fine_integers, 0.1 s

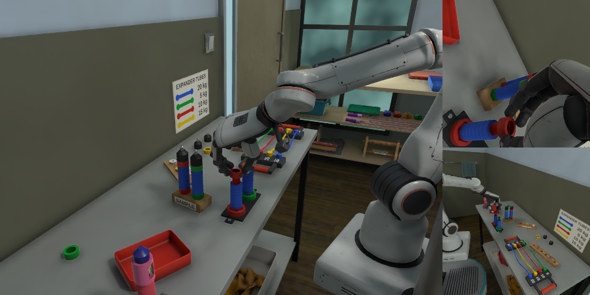R 428 207 151, 22 -34 -91, 87 49 3, 25, tips 22 42 177, 34 90 178, 9 86 177, -14 60 81, -31 59 73. Base. Camera -73 828 567, 61 -68 -41, -75 -66 -1
42781,20704,15067,14037,23709,-2556,2451,2172,4170,17653,3421,8952,17825,871,8552,17732,-1400,6019,8070,-3072,5870,7324,0,0,0

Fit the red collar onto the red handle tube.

42738,20681,14380,14040,23706,-2547,984,2315,4872,17526,3317,8395,17718,874,8521,17675,-1418,6045,8041,-3038,5869,7348,-5,4,0
